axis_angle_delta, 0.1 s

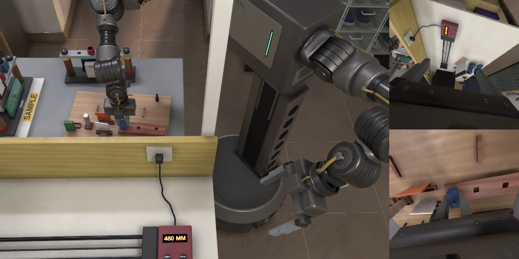R 514 -228 52, 0 0 -100, -80 61 0, 24. L 498 454 468, 47 -33 -82, 57 82 0, 110. Base. Camera 867 605 1226, -38 -44 -81, -79 61 4

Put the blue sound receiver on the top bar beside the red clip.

right position: 0.0 0.0 0.1; rotation: 0.26 0.91 -0.32 0.1; gripper: 1.8
left position: 0.0 0.0 0.0
base: 0.0 0.0 0.0
